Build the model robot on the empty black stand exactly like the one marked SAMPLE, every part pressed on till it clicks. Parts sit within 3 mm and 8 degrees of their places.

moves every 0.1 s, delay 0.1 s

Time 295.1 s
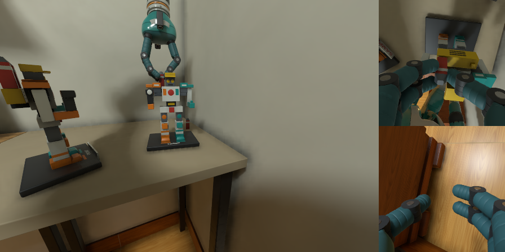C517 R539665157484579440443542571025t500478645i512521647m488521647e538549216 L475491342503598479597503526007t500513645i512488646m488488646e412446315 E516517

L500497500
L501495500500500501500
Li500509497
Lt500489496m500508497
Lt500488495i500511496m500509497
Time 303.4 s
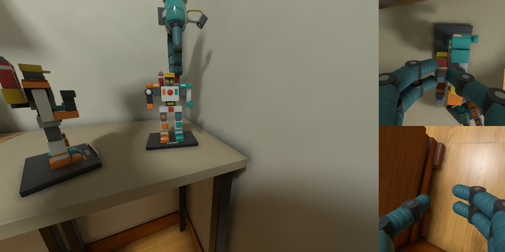C517 R539665157484579440443542571025t500478645i512521647m488521647e538549216 L485487345499600502517503402008t500513645i512487646m488488647e418443316 E516517

L500499500
L500494500500499500500
L500488500500496500500
L500489500500484499500i500505498m500506497
L500492500500471499500
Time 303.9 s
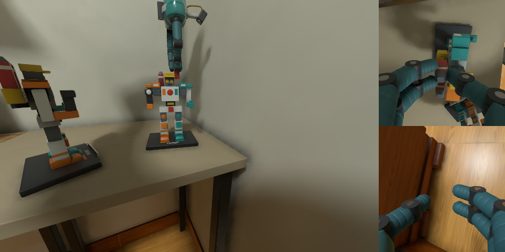C517 R539665157484579440443542571025t500478645i512521647m488521647e538549216 L485483345499600502528503404008t500513645i512487646m488488647e418441316 E516517

L500495500500462499500
L500495500500456499500e500492497
L500495500500453498500e499492497
L500495500500452498500e499492497
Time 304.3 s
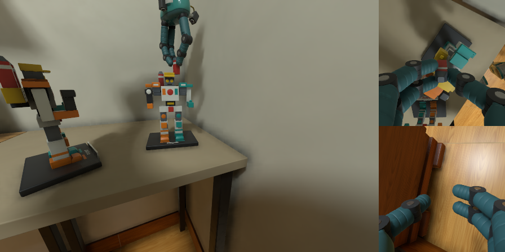C517 R539665157484579440443542570025t500478645i512521647m488521647e538549216 L485481345499600502574502433008t500513645i512487646m488489646e419439315 E516517

L500496500500452499500
L500496500500452499500
L500495500500453498500
L500495500500452498500
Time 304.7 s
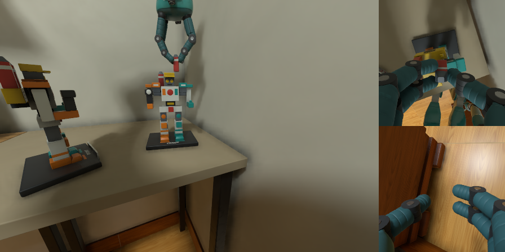C517 R539665157484579440443542570025t500478645i512521647m488521647e538549216 L485479345500600502600499509008t500513645i512487646m488489646e418435314 E516517

L500495500500453498500
L500495500500452498500e499491496
L499495500499452499500e500491496
L500496500499453499500e501493497
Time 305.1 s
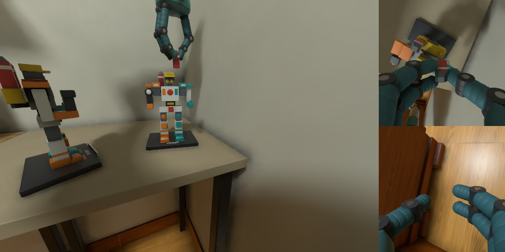C517 R539665157484579440443542571025t500478645i512521647m488521647e538549216 L485477345501600503575497566008t500513645i512487646m488489646e418433313 E516517

L500496500499452498500e501492497
L500495500499452498500
L500495501499453498500
L500496501499453499500
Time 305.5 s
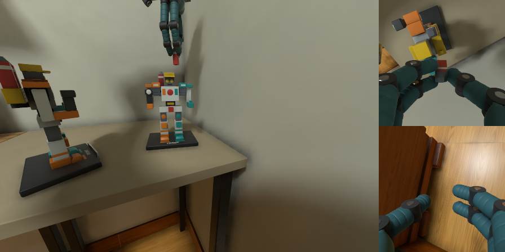C517 R539665157484579440443542571025t500478645i512521647m488521647e538549216 L485475345502600502503498600008t500513645i512487646m488489646e418429311 E516517

L500499500499452499500
L500503500499452498500
L499504500499453498500
L499505500499452499500e498494496
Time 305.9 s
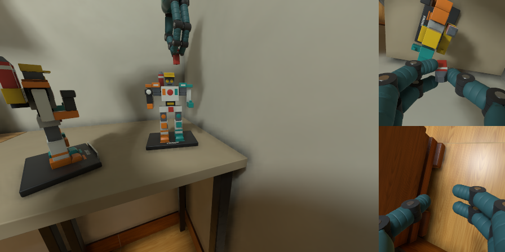C517 R539665157484579440443542571025t500478645i512521647m488521647e538549216 L485475345502600502436500577008t500513645i512487646m488489646e418428310 E516517

L500505500499452498500e499493496
L500504500498453498500e499495497
L500504501498454498500e499497498
L500506501499457499500e499497498
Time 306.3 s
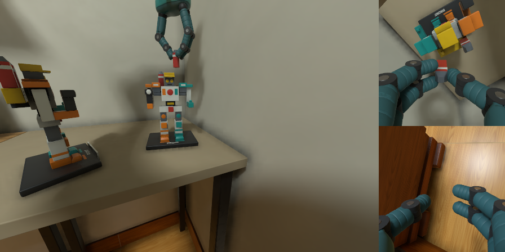C517 R539665157484579440443542571025t500478645i512521647m488521647e538549216 L485477345503600502401503515008t500513645i512487646m488489646e418425309 E516517

L500513500499468499500e498500499
L500519499499481499500
L500520500500491499500
L500516500m500505499
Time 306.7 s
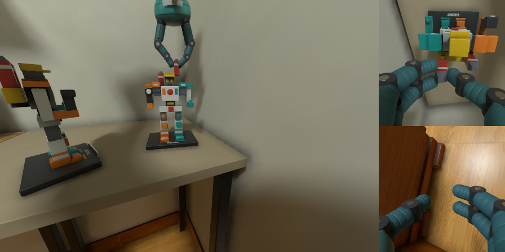C517 R539665157484579440443542570025t500478645i512521647m488521647e538549216 L485484345503600502402504482008t500513645i512487646m488489646e417426309 E516517

L499510500500500500500
hold
hold
hold
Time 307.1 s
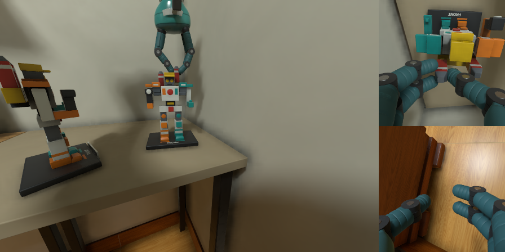C517 R539665157484579440443542571025t500478645i512521647m488521647e538549216 L485487345503600502402504482008t500513645i512487646m488488647e416427310 E516517

L500502500500500501500
L500504500
L501506500
L500506500
L500506500
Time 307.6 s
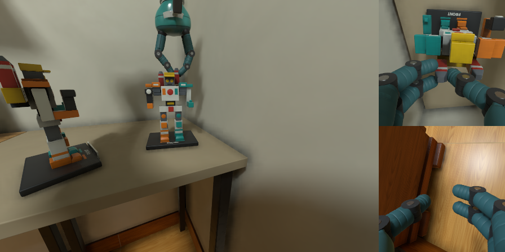C517 R539665157484579440443542571025t500478645i512521647m488521647e538549216 L485489345502600502402503482008t500513645i512487646m488488647e417428310 E516517

L500505500
L500503500
hold
hold
L500501500500501500500t500490496i500507498m500508497
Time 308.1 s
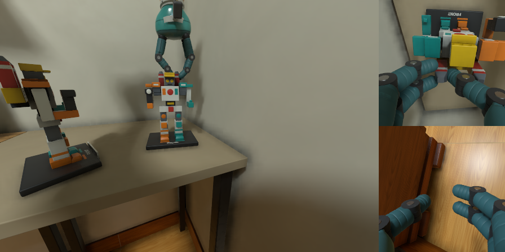C517 R539665157484579440443542571025t500478645i512521647m488521647e538549216 L485490345503600502402503482008t500513645i512487646m488488647e417429310 E516517

L500501500500502500500t500487494i500509496m500511495
L501506503497501502500
L503511505494500503500i500510496
L502511504494500502500
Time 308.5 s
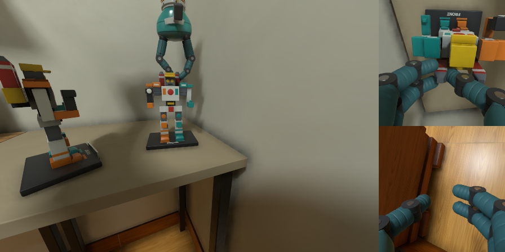C517 R539665157484579440443542571025t500478645i512521647m488521647e538549216 L486491346501600498401501483006t500512644i512488646m488489646e420430312 E516517

L500510502497500502500
hold
L500507500
L499502497502500499500
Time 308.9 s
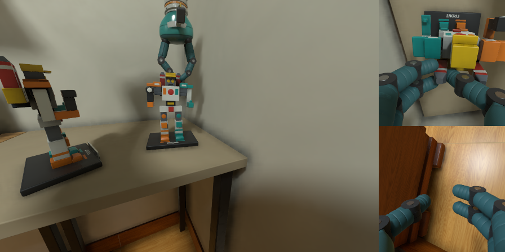C517 R539665157484579440443542571025t500478645i512521647m488521647e538549216 L486492347500600496401499483006t500512644i512488645m488489646e421430312 E516517

L498497495505500497500
L498497496
L500498499502500499500
hold
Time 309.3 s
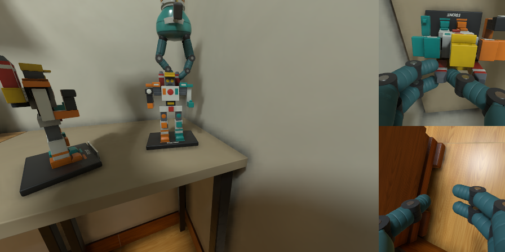C517 R539665157484579440443542571025t500478645i512521647m488521647e538549216 L485490345502600501401503483006t500512644i512488646m488489646e417429311 E516517

L500499500
hold
L500497500
L500495500
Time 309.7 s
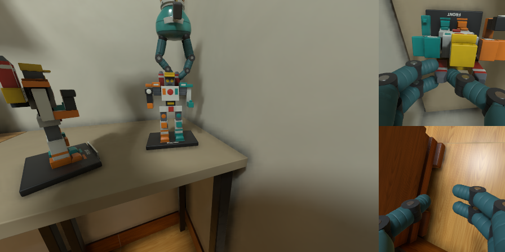C517 R539665157484579440443542571025t500478645i512521647m488521647e538549216 L485490345502600501401503483006t500512644i512488646m488489646e417429310 E516517

L500495500
hold
hold
hold
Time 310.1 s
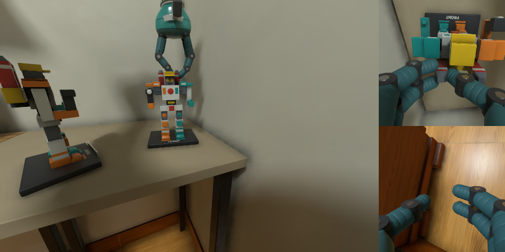C517 R539665157484579440443542571025t500478645i512521647m488521647e538549216 L485489345503600502401503483006t500512644i512488646m488489646e417429310 E516517

hold
hold
L500501499t500490496i500507497m500508497
L500503499t500497499i500502499m500503499
L500503500t500501500i500499500m500499500
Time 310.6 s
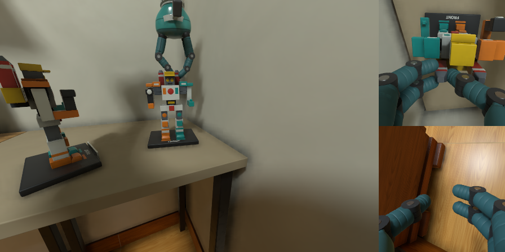C517 R539665157484579440443542571025t500478645i512521647m488521647e538549216 L485490345503600502401503483006t500512644i512488646m488489646e417429310 E516517

L499501500500500500500t500502500i500498500m500498500
L499495499t500504500i500497500m500497500
L498487500
L491476504t500502500
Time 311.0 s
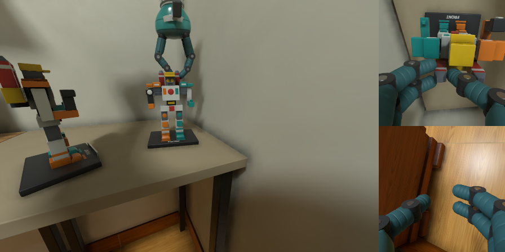C517 R539665157484579440443542570025t500478645i512521647m488521647e538549216 L485488345503600502401503483013t500515645i512485646m488485647e417428310 E516517

L481470509499500501500m500500499
L469468516t500501500i500499500m500498500
L459470520499500501500i500499500e485494491
L455472521t500502500i500498500m500498500e486493491
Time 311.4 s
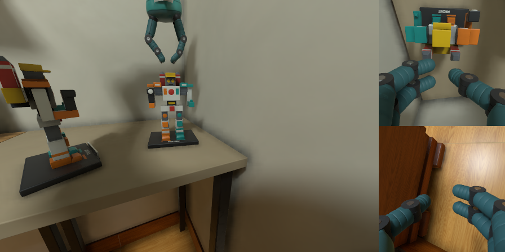C517 R539665157484579440443542571025t500478645i512521647m488521647e538549216 L475475350502600501401502483015t500517645i512484646m488484646e411425307 E516517

L455473521499500501500m500498500
L456473521499500502500
L458475520
L463478518t500501500
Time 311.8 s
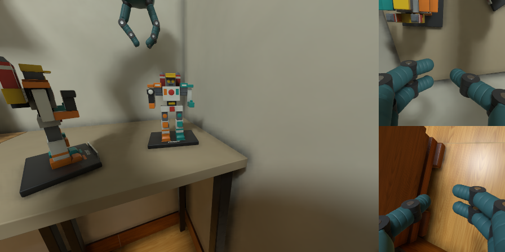C517 R539665157484579440443542571025t500478645i512521647m488521647e538549216 L455463360501600499401501483019t500518645i512482646m488482646e408424304 E516517

L470482515
L479487511
L486491507
L493495503500500501500
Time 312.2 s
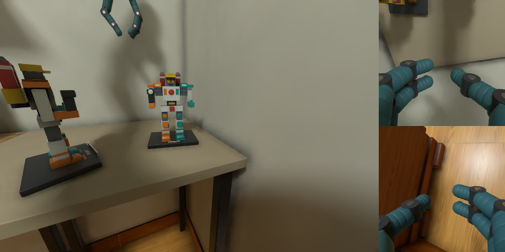C517 R539665157484579440443542571025t500478645i512521647m488521647e538549216 L443456366501600499401501483020t500519645i512482646m488482646e409424304 E516517

hold
hold
hold
hold
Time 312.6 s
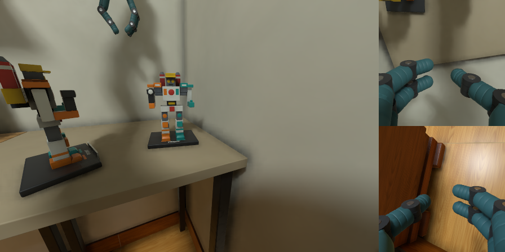C517 R539665157484579440443542571025t500478645i512521647m488521647e538549216 L442455366500600499401500483020t500519645i512482646m488482646e409423304 E516517

hold
hold
hold
hold
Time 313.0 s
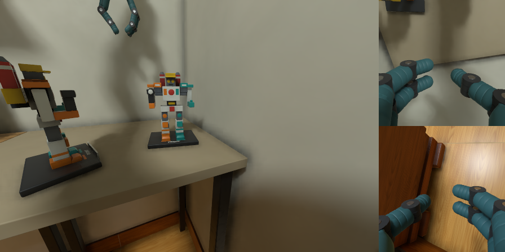C517 R539665157484579440443542571025t500478645i512521647m488521647e538549216 L442455366500600499401500483020t500519645i512482646m488482646e409423304 E516517

hold
hold
hold
hold
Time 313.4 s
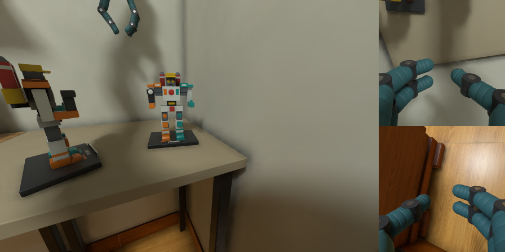C517 R539665157484579440443542571025t500478645i512521647m488521647e538549216 L442455366500600499401500483020t500519645i512482646m488482646e409423304 E516517

done
